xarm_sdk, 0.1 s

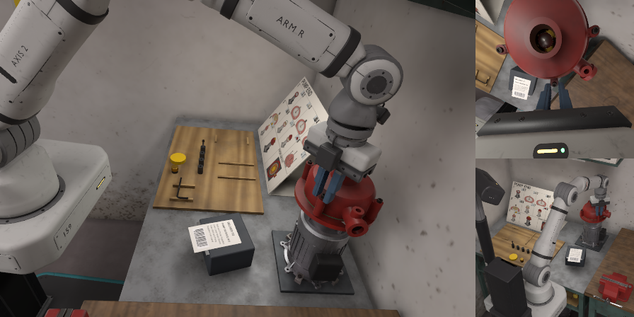R 677 -19 293, 0 0 -100, 71 -71 0, 14. Base. Camera 507 -429 637, 1 82 -58, 99 7 11
arm.set_servo_cartesian([677.1, -18.7, 293.3, -179.8, 0.1, 44.9])
arm.set_gripper_position(105)
base.move(0.0, 0.0, 0.0)

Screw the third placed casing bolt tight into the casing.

arm.set_servo_cartesian([679.7, -20.1, 293.1, -179.8, 0.1, 72.9])
